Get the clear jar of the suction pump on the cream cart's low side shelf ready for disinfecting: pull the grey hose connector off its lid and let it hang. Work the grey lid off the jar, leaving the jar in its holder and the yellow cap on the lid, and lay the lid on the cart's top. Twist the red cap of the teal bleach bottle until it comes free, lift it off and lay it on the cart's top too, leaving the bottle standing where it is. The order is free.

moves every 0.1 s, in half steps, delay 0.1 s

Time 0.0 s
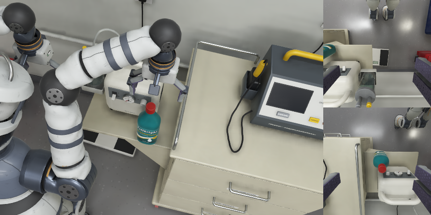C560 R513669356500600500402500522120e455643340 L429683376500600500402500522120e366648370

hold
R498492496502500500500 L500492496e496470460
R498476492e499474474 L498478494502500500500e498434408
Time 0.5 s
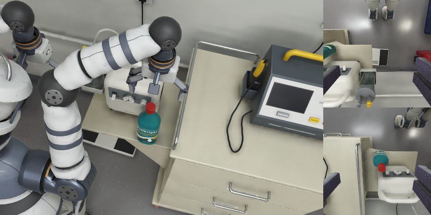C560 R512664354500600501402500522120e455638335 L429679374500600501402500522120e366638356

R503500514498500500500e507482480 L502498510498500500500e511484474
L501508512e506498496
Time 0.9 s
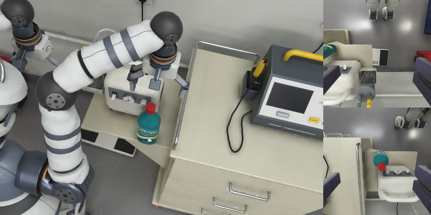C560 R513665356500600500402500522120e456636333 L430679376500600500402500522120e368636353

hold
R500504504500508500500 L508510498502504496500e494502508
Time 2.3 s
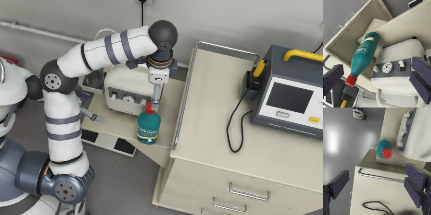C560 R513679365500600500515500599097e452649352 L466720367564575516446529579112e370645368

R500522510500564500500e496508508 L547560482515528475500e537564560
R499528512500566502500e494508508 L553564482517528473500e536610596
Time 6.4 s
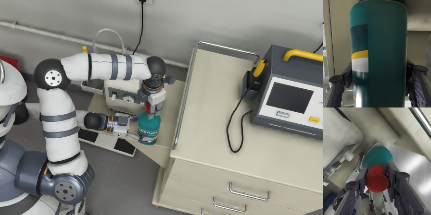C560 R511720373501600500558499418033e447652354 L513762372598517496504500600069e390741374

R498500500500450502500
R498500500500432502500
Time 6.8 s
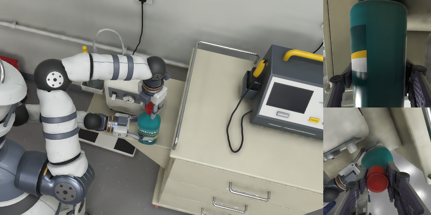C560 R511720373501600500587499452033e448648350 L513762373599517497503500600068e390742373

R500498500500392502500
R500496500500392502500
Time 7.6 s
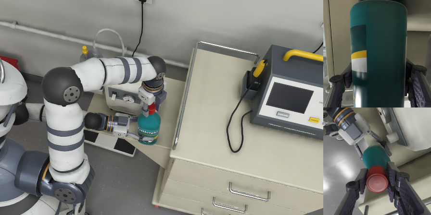C560 R511720372500600500549500587033e459637336 L513762372598517496504500600068e390741374

R500496502500394500500e508496492
R500496502500396502500e502498498
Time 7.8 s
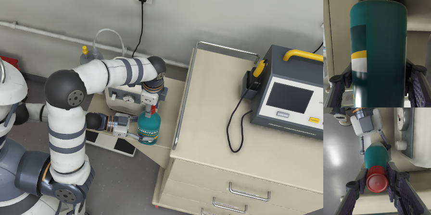C560 R511719372500600500513500599033e460637335 L513762372598517496504501600068e390741374

R500496502500394502500e500500500
R498496500502394500500e500500500
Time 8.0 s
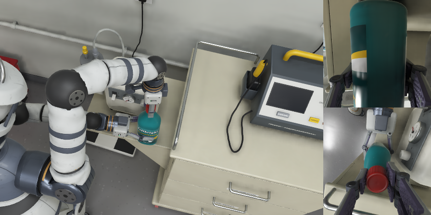C560 R511719372500600500474500597033e461637335 L513762372598517496504501600068e390741374

R498496500502394500500e500500500
R500496502500394502500e502500500
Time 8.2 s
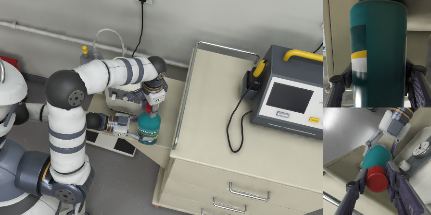C560 R511719372500600500440500580033e460637335 L513762372599517496504500600068e390741374

R500496502500394502500e502500500
R498496502502394500500e500500498
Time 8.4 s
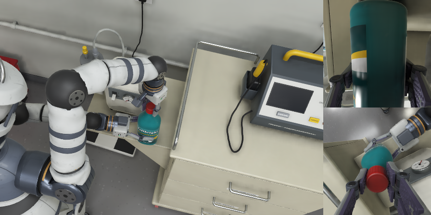C560 R511719372500600500414500551033e461637335 L513762373598517496504501600068e390741374

R498496502502394500500e500500498
R498496502500394502500e500500500
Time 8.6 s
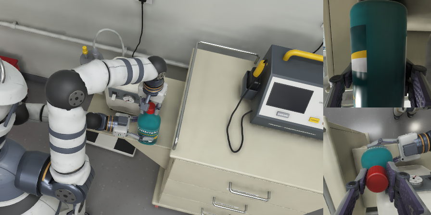C560 R511719372500600500400500505033e461637335 L513762373599517496504501600068e390741374

R500496502500394502500e500498500
R498494502502396502500e498498500
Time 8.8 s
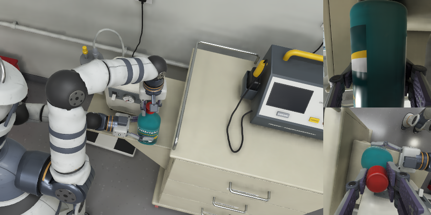C560 R511719372500600499403500476033e461637335 L513762373599517496504501600068e390741374

R498494502502396502500e498500500
R498492502500396502500e498500498
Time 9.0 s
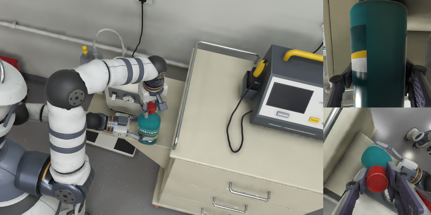C560 R511719372500600499419500442033e460637335 L513762372599517496504501600068e390741374

R498490502500414502500e498500498
R500496500500438500500e498500500
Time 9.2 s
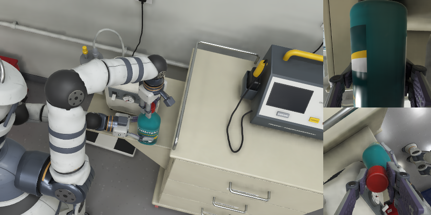C560 R511718372500600499442499418033e460637335 L513762372599517496504500600068e390741374

R498500502502464500500
R498500502
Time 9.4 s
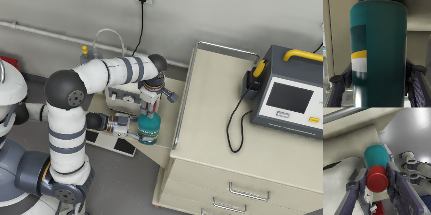C560 R511718372500600500455500411033e460637334 L513762372599517496504500600068e390741374

hold
hold
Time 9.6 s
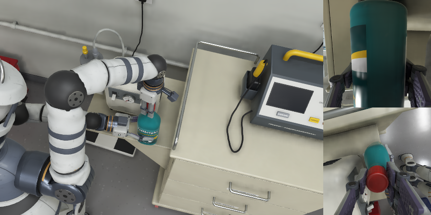C560 R511718373500600500456500410033e461636334 L513762372599517496504500600068e390741374

R498492500e492502506
R498484500e488502505 L500502498502500500510
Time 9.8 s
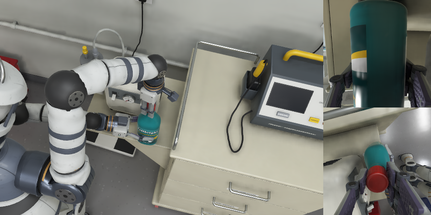C560 R511717372500600500456500410033e460637335 L513762372599517496504500600068e390741374

R500474502e488502503
R504472502498500500500e494502504 L502502498500500502526
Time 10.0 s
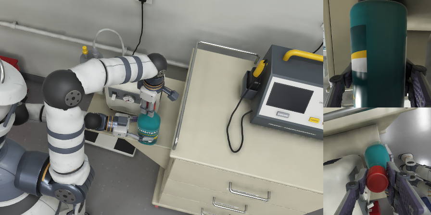C560 R511714373500600500456500410033e459637335 L513762372599517496504500600068e390741374

R518476503500494500500e510502504
R538484506500484500500e525508513 L500502498500500500528
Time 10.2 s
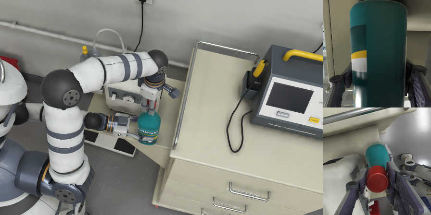C560 R513711373500600500460500409033e459637335 L513762372598517496504500600083e390741374

R564498511500468500500e547518528
R583506518500456500500e571524527
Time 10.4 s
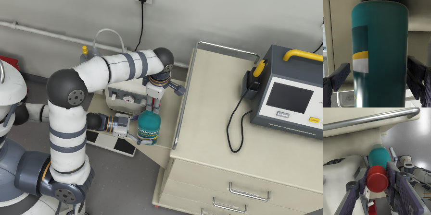C560 R518711374500600499468499405033e464639338 L513762372598517496504500600096e390741374

R595510518500448500500e589526514
R601514517502446498500e598532508
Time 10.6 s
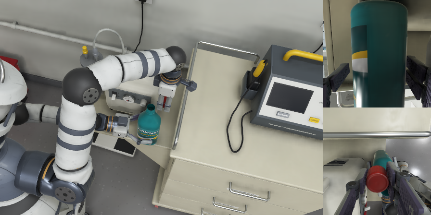C560 R528712376499600499486499401033e474642340 L513762372598517496504500600096e390741374

R601512519502446498500e600538499
R599512519502446498500
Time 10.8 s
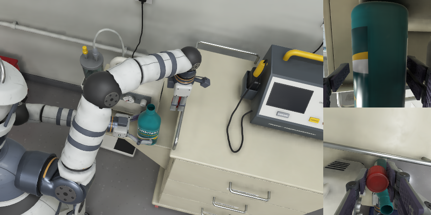C560 R539713378499600499506499400033e485646340 L513762372598517496504500600096e390741374

R599516519502444498500 L494500500
R591522518502444498500 L486498499
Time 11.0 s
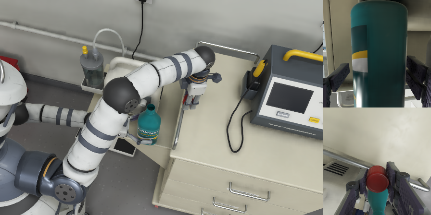C560 R549715380499600499527499404033e495653341 L513762372598517496504500600096e389741374

R565534513502446498500e564560497 L472494501
R542548508502448498500e565544471 L458492500e455522514
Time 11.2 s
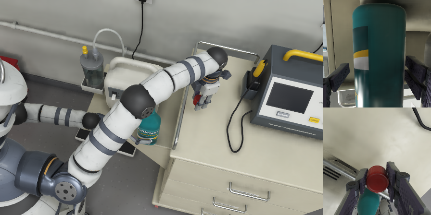C560 R557719381499600499549499413033e503660341 L509761372598517496504500600096e386743375

R524558503502450498500e570540447 L448492502e445528514
R514564505502452500500e573550441 L446494502e444532509
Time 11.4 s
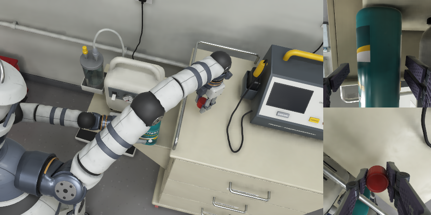C560 R559724381499600498561499421033e510665336 L504761372598517496504500600096e381746376

R508554506502458498500e561554447 L454492502e452524506
R506544504502472498500e544548462 L464494500e464514504
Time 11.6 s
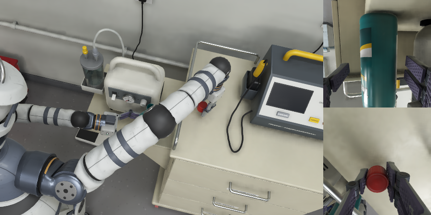C560 R560730382499600498573499431033e517670331 L499760373598517496504500600096e375749377

R504534502502486498500e527532477 L476494499e478506503
R502524500502494500500 Le490502502
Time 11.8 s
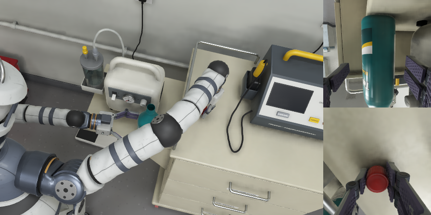C560 R561734382500600499577499436033e520674328 L496759372598517496504500600096e372750377

R502514500502498500525
R500514500
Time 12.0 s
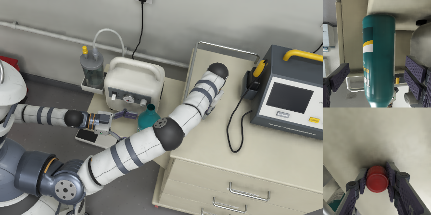C560 R561734382500600500577500436033e520675328 L496759372598517496504500600096e372750377

R500514500498500500500
hold
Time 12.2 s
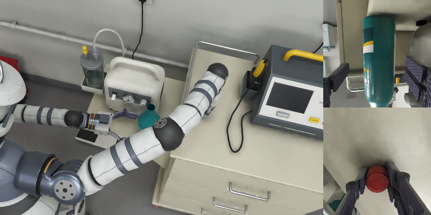C560 R561734382500600500577500436033e520675328 L496759372598517496504500600096e372750377

hold
hold
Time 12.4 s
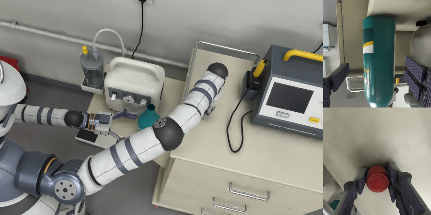C560 R560735382501600500577499437056e520675328 L496759372598517496504500600096e372750377

hold
R502510498500500500497
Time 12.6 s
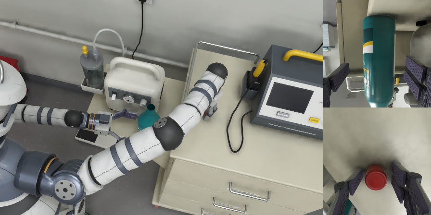C560 R560735382500600500577500437057e520675328 L496759372598517496504500600096e372750377

hold
R502510498500500500509
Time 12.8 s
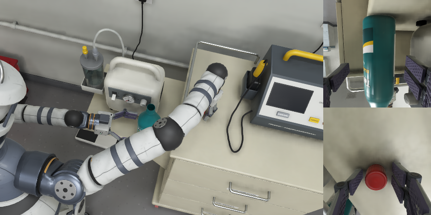C560 R560735382501600500577499437057e520675328 L496759372598517496504500600096e372750377

hold
hold
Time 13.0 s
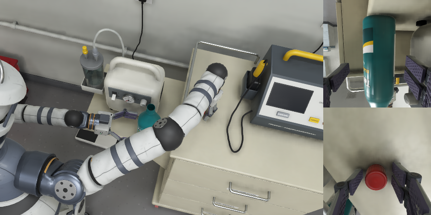C560 R560734382501600500577500437055e521674327 L496759372598517496504500600096e372750377

hold
hold
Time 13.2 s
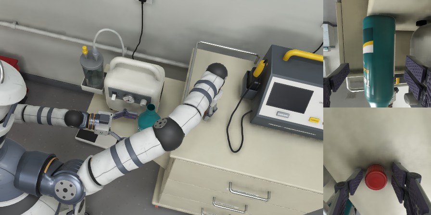C560 R560735382501600500577499437057e521674327 L496759372598517496504500600096e372750377

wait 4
L502502502
hold
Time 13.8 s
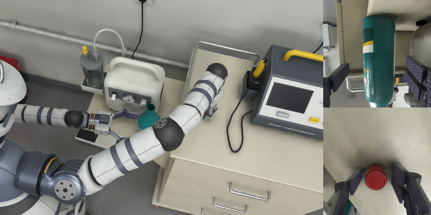C560 R560735382501600500577499437057e521674327 L496759373598517496504500600096e372750377

hold
hold
R502502498 L492500498498500502500
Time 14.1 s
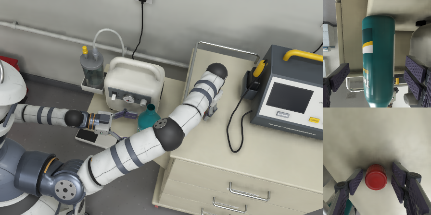C560 R560735382501600500577500437057e521674327 L496759373598517496504500600096e372749377

R502490498 L476498495496498502503
R500460498e498494504 L448494490490494502500
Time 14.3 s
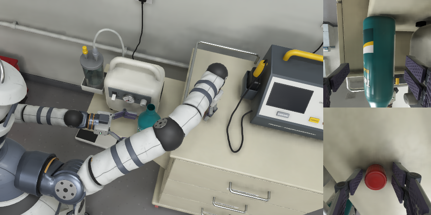C560 R561734382500600500577500437058e520674327 L494759372598518496504502600096e370751377

R494432500500502502500e494494506 L427490487484490501506e431546471
R480420501500506506500e487486513 L412482494484488503500e423544474
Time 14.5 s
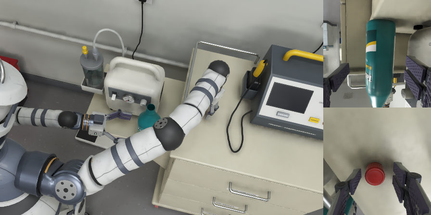C560 R560724382499600500577501436058e520673327 L484758370598519499499509600099e363754374

R466432504497512514497 L408484508484488505507
R441432515503526524497 L417458530492488502500
